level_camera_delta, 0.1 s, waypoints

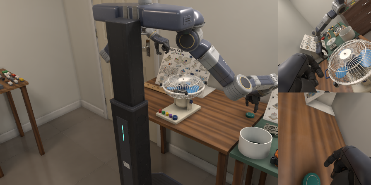R 604 752 1267, 0 100 0, -17 0 98, 41, tips 15 8 124, 15 85 126, 6 43 74, -10 40 66, -21 39 59. L 129 495 1550, 22 96 -20, -71 29 64, 17, tips 17 -24 107, 17 -70 108, 7 -43 74, -10 -40 66, -21 -39 59. Base. Camera 811, -3 44 90, 100 6 0

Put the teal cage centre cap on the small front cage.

R500520500500500500500t500500500i500500499m500500500l500500500 L500500500500500500501t500501500i501500500m500500500r500499499l501501500 B501500500
